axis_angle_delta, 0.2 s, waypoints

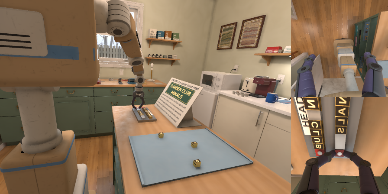R 463 -479 32, 11 0 -99, 0 100 0, 17, tips 0 -17 145, 0 17 145. L 401 89 401, 0 0 -100, 0 -100 0, 126, tips 0 75 146, 0 -74 147. Base. Camera -535 -234 416, 92 -28 -27, -28 -96 6

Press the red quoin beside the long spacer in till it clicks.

right position: 0.0 0.0 0.3; rotation: 0.76 -0.63 0.15 0.7; gripper: 0.2; thumb: 0.0 1.7 -0.7; index: 0.0 -2.4 -1.1
left position: 0.0 -0.1 0.0; rotation: -0.40 -0.91 -0.12 0.1
base: 0.0 0.0 0.0
